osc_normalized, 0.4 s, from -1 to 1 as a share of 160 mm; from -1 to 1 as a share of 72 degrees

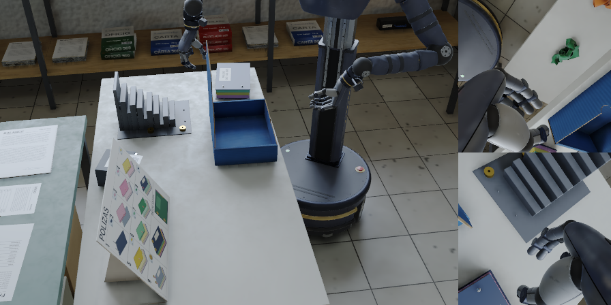R 386 -449 980, -29 35 -89, 72 -54 -44, 44, tips 15 17 125, 24 75 126, 6 77 125, -10 40 67, -21 39 60. L 389 42 916, 33 -92 -21, 7 -20 98, 24, tips 15 -28 124, 21 -66 125, 4 -66 125, -12 -67 122, -28 -69 109. Base. Camera 2092 494 2046, -71 -34 -62, -42 91 -2

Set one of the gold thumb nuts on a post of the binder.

[0.544, -0.031, -0.141, 0.011, -0.070, 0.202, 0.21, 0.000, 0.024, -0.003, 0.000, -0.007, 0.001, 0.000, -0.023, 0.000, 0.000, 0.000, 0.000, -0.001, 0.000, -0.006, 0.000, 0.000, 0.000, 0.000, 0.000, 0.000, 0.50, 0.000, 0.000, 0.000, 0.000, 0.000, 0.000, 0.000, 0.000, 0.000, 0.000, 0.000, 0.000, 0.000, 0.000, 0.000, 0.000, 0.000, 0.000]
